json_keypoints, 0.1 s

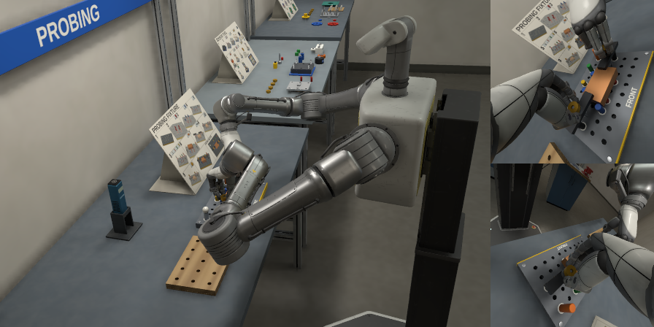R 597 -113 99, 0 -1 -100, -57 82 0, 20, tips 15 32 134, 26 68 135, 7 67 134, -11 45 62. L 568 64 98, 0 1 -100, -90 43 0, 20, tips 15 -32 134, 26 -67 135, 7 -68 134, -11 -45 62. Base. Camera -111 1297 1000, 38 -79 -48, -91 -41 -5
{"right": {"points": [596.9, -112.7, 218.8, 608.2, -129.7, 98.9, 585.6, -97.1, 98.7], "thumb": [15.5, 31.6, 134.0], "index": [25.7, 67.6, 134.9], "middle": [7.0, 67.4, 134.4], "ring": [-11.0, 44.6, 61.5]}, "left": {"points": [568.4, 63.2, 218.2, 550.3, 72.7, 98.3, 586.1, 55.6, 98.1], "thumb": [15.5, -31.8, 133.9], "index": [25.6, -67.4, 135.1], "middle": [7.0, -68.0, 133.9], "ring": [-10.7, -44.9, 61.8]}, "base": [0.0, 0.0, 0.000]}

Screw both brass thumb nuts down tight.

{"right": {"points": [596.0, -113.0, 218.4, 597.5, -125.4, 98.4, 594.2, -100.8, 98.4], "thumb": [16.4, 45.4, 130.0], "index": [25.0, 62.6, 132.8], "middle": [6.8, 62.3, 132.6], "ring": [-11.0, 46.1, 60.4]}, "left": {"points": [568.6, 63.5, 218.6, 560.9, 73.8, 98.7, 576.0, 54.1, 98.6], "thumb": [16.5, -45.6, 130.0], "index": [24.5, -60.7, 133.1], "middle": [6.9, -65.8, 133.2], "ring": [-10.7, -45.4, 60.7]}}
